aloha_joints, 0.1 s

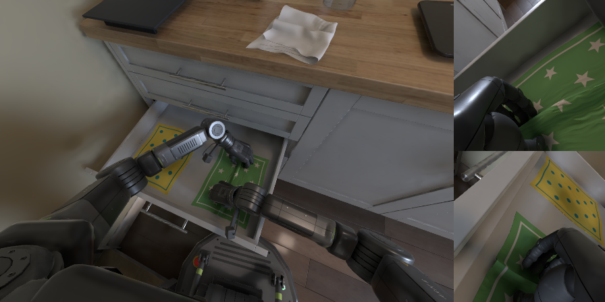R joints 44 14 -78 102 29 -56 1, 321 114 488, 0 0 -100, 21 98 0, 32, tips 14 20 125, 21 67 125, 4 67 125, -12 63 122, -28 65 109. L joints 53 27 -56 78 79 -65 -68, 491 75 488, 0 0 -100, 13 99 0, 27, tips 16 -24 125, 21 -66 126, 4 -66 125, -13 -63 122, -28 -72 110. Torso joints 111. Base. Head 14 46. Camera 208 20 1155, 44 17 -88, 23 -97 -7
[0.927, 0.466, -0.979, 1.355, 1.375, -1.141, -1.182, 0.28, 0.016, -0.024, 0.125, 0.021, -0.066, 0.126, 0.004, -0.066, 0.125, -0.013, -0.063, 0.122, -0.028, -0.072, 0.110, 0.766, 0.252, -1.363, 1.774, 0.508, -0.982, 0.016, 0.33, 0.014, 0.020, 0.125, 0.021, 0.067, 0.125, 0.004, 0.067, 0.125, -0.012, 0.063, 0.122, -0.028, 0.065, 0.109, 0.111, 0.000, 0.000, 0.000, 0.244, 0.804]

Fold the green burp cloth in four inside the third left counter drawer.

[0.925, 0.466, -0.981, 1.351, 1.373, -1.140, -1.185, 0.18, 0.015, -0.029, 0.125, 0.021, -0.059, 0.126, 0.004, -0.061, 0.125, -0.013, -0.057, 0.121, -0.028, -0.068, 0.110, 0.763, 0.254, -1.364, 1.769, 0.508, -0.972, 0.013, 0.24, 0.015, 0.026, 0.125, 0.021, 0.064, 0.125, 0.004, 0.063, 0.125, -0.012, 0.057, 0.121, -0.028, 0.060, 0.109, 0.110, 0.000, 0.000, 0.000, 0.244, 0.804]
